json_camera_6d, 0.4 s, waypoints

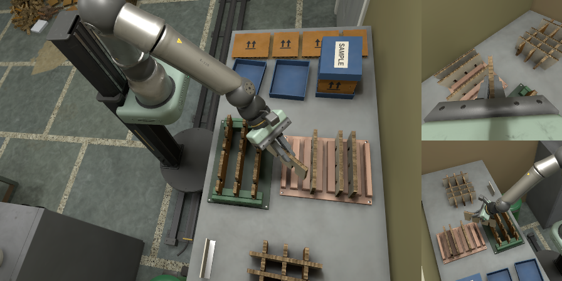R 214 41 805, 62 74 28, -73 67 -16, 9. Camera 1797, -21 -44 -88
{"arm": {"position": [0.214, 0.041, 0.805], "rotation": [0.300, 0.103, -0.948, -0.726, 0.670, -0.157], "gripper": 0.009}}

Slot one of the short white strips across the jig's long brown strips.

{"arm": {"position": [0.156, 0.060, 0.808], "rotation": [0.475, -0.138, -0.869, -0.368, 0.866, -0.339], "gripper": 0.007}}
